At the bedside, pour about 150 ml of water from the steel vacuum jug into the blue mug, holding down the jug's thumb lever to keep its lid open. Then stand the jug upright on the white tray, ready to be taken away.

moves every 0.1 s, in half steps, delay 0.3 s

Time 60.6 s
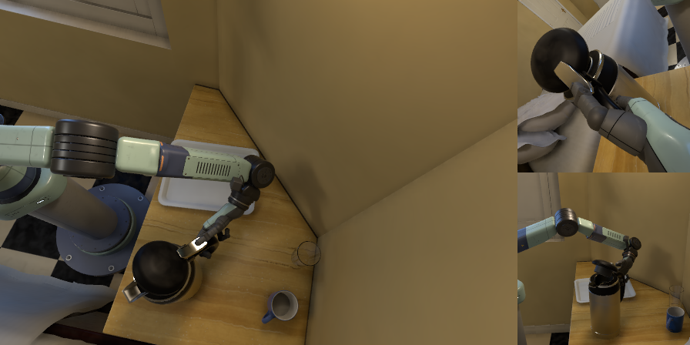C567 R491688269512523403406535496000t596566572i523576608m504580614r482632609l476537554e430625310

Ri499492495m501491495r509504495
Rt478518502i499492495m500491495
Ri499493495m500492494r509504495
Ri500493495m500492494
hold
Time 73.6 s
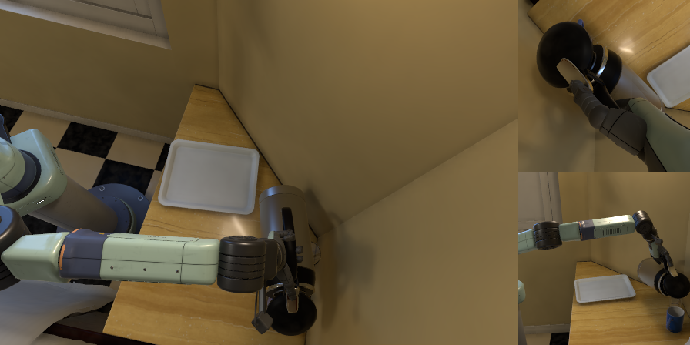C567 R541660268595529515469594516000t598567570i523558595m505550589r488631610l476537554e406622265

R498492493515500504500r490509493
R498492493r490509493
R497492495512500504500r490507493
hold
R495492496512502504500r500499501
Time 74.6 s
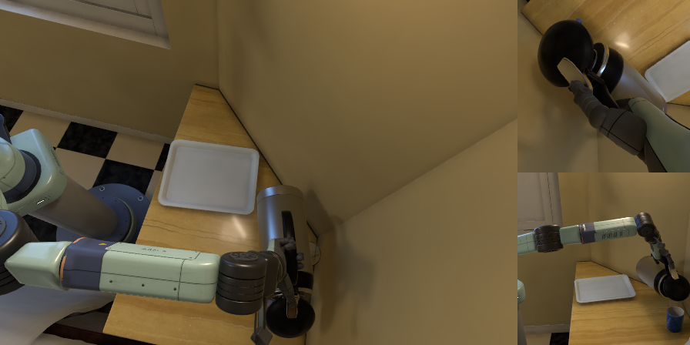C567 R541659264595527517469593522000t598567571i523558595m505550589r480638605l476537554e406625265

R496494502
hold
hold
hold
hold
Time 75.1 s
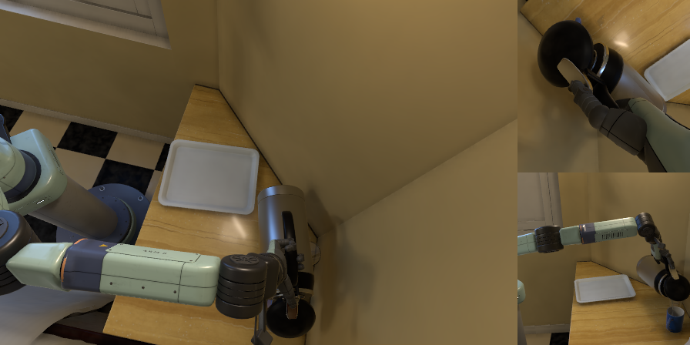C567 R541659264595527517469592523000t598567571i523558595m505550589r480637605l476537554e407625265

hold
hold
hold
hold
R494494501
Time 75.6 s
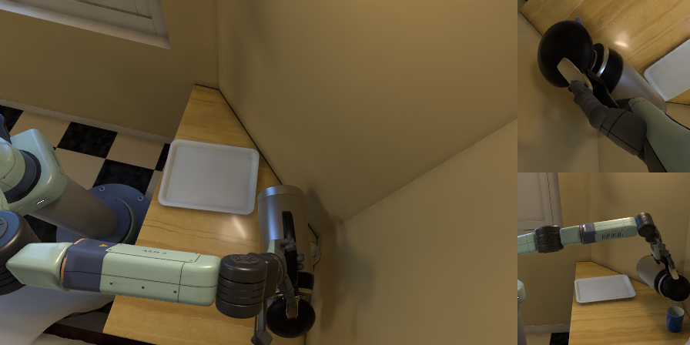C567 R541659264595527517469592523000t598567571i523558595m505550589r480637605l476537554e407625265

hold
hold
R496492502
hold
hold
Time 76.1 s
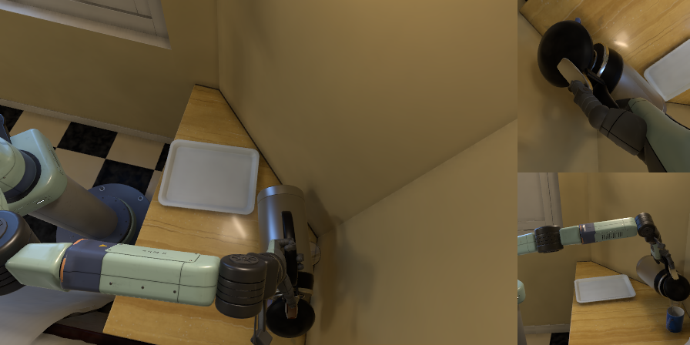C567 R541659264595527517469592523000t598567571i523558595m505550589r480637605l476537554e406625264

hold
hold
hold
hold
hold
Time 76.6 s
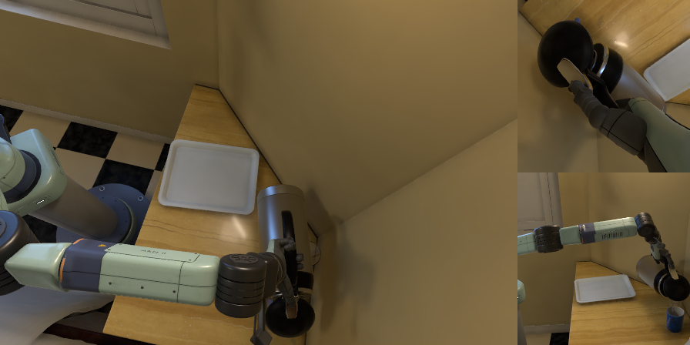C567 R541659264595527517469592523000t598567571i523558595m505550589r480637605l476537554e406625264

hold
hold
hold
hold
hold
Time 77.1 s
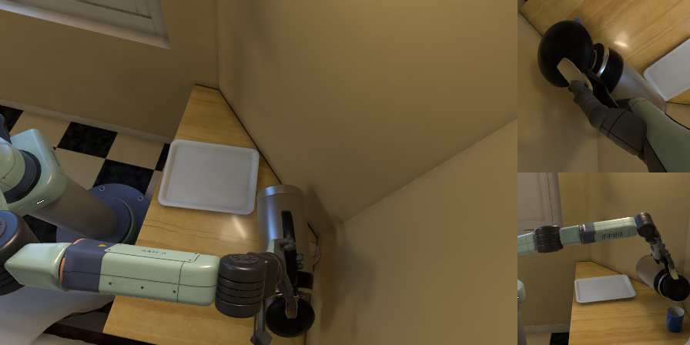C567 R541659264595527517469592523000t598567571i523558595m505550589r480637605l476537554e406625264

hold
hold
hold
hold
hold
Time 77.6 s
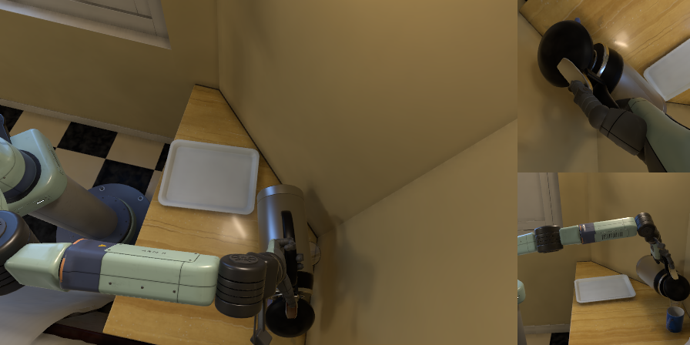C567 R541659264595527517469592523000t598567571i523558595m505550589r480637605l476537554e406625264

hold
hold
hold
hold
hold
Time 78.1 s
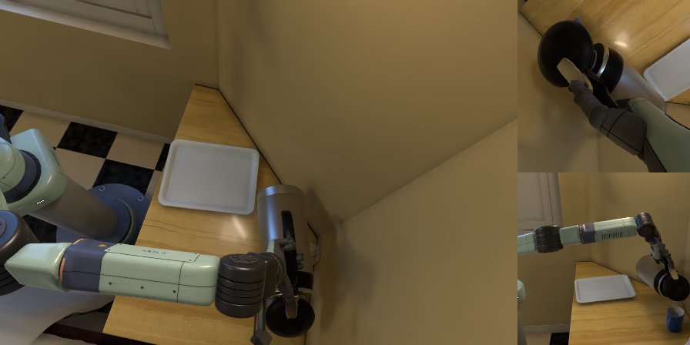C567 R541659264595527517469592523000t598567571i523558595m505550589r480637605l476537554e406625264

hold
hold
hold
hold
hold
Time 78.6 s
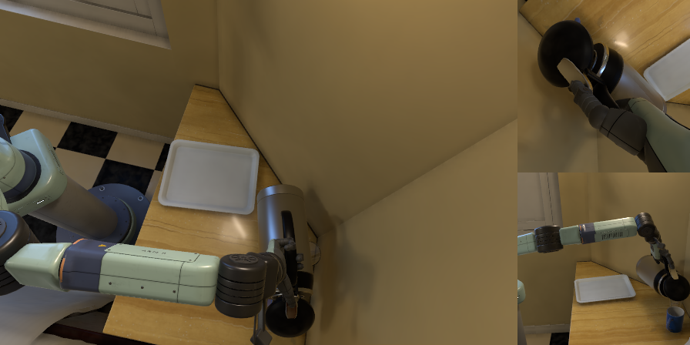C567 R541659264595527517469592523000t598567571i523558595m505550589r480637605l476537554e406625264

hold
hold
hold
hold
hold
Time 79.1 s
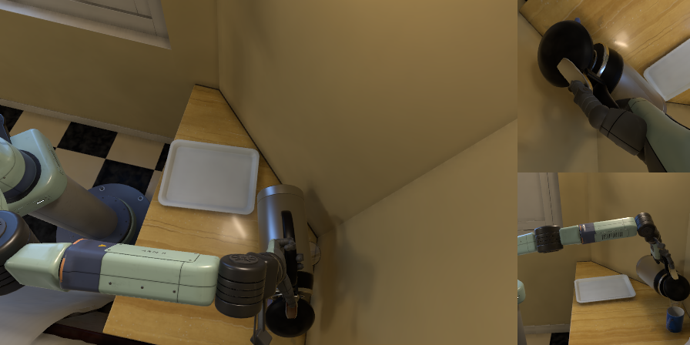C567 R541659264595527517469592523000t598567571i523558595m505550589r480637605l476537554e406625264

hold
hold
hold
hold
hold
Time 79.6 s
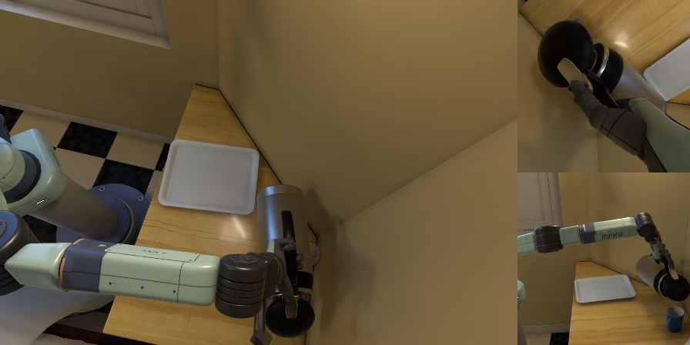C567 R541659264595527517469592523000t598567571i523558595m505550589r480637605l476537554e406625264

hold
hold
hold
hold
hold
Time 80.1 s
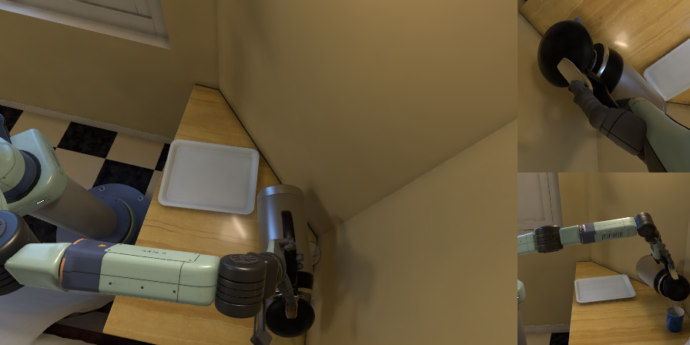C567 R541659264595527517469592523000t598567571i523558595m505550589r480637605l476537554e406625264

hold
hold
hold
hold
hold
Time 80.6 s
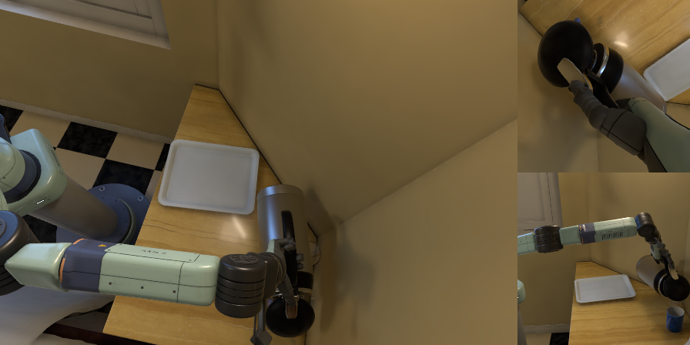C567 R541659264595527517469592523000t598567571i523558595m505550589r480637605l476537554e406625264

hold
hold
hold
hold
hold
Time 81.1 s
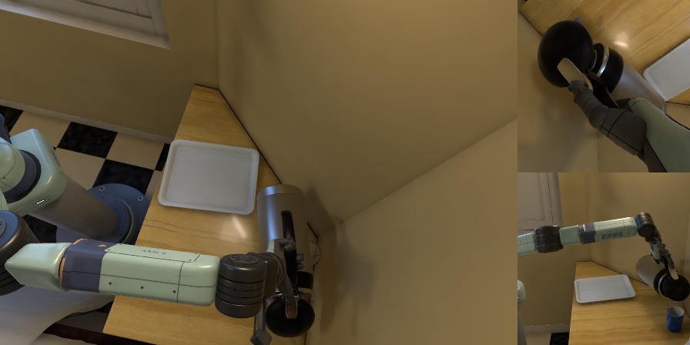C567 R541659264595527517469592523000t598567571i523558595m505550589r480637605l476537554e406625264

hold
hold
hold
hold
hold
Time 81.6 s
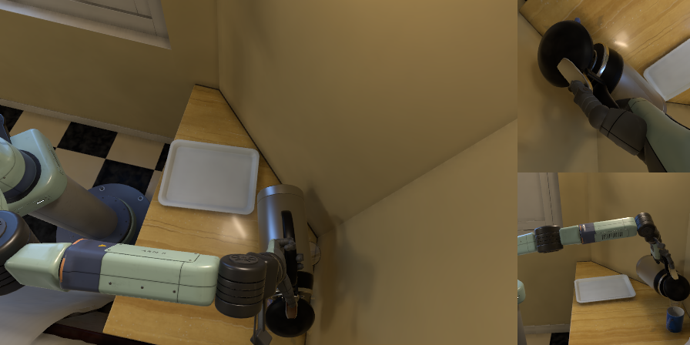C567 R541659264595527517469592523000t598567571i523558595m505550589r480637605l476537554e406625264

hold
hold
hold
hold
hold
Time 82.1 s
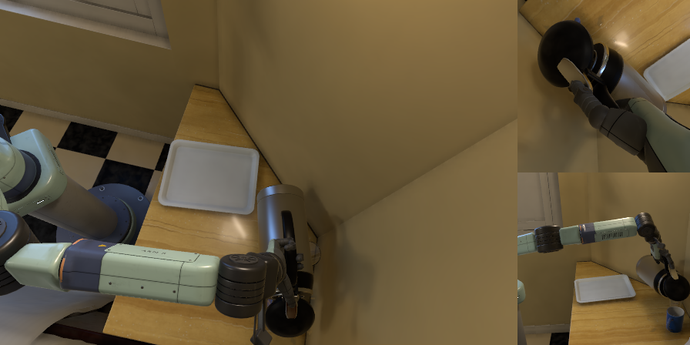C567 R541659264595527517469592523000t598567571i523558595m505550589r480637605l476537554e406625264

hold
hold
hold
hold
hold
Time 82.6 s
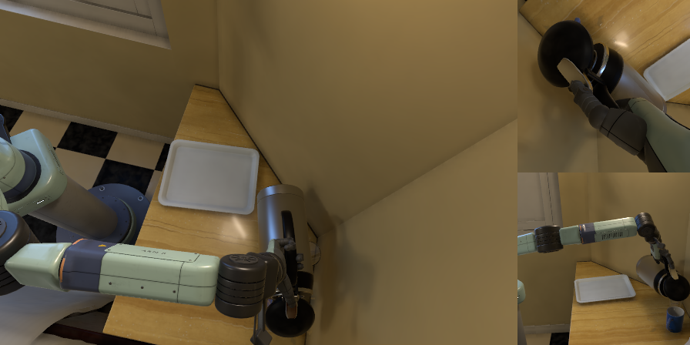C567 R541659264595527517469592523000t598567571i523558595m505550589r480637605l476537554e406625264

hold
hold
hold
hold
hold
